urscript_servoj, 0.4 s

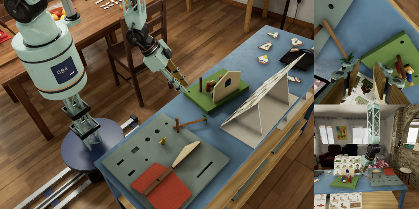R joints -25 51 133 -7 -35 0, 677 327 177, 44 28 -85, -53 85 1, 36. Torso joints 355. Camera 1349 -369 1064, -55 43 -72, 70 71 -11
servoj([-0.4353, 0.8900, 2.3132, -0.1219, -0.6115, -0.0002])
rq_move(202)
set_torso([0.355])

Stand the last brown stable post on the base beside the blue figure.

servoj([-0.2419, 0.9209, 2.3716, -0.1508, -0.7547, -0.0368])
